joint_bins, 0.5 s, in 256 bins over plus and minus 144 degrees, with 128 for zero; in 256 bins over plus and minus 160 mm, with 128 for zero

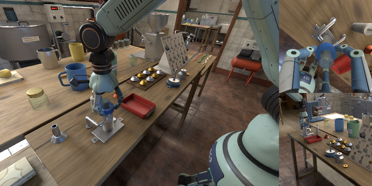R joints -4 26 95 -1 52 92, 507 31 129, -1 0 -100, 3 -100 0, 51, tips 0 -33 146, 31 18 146, -27 17 146. Torso joints 287. Base. Camera 287 354 457, 23 -79 -56, -95 -32 6

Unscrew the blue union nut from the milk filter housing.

128 128 128 128 128 75 66 128 128 128 128 128 128 128 128 128 128 128 128 128
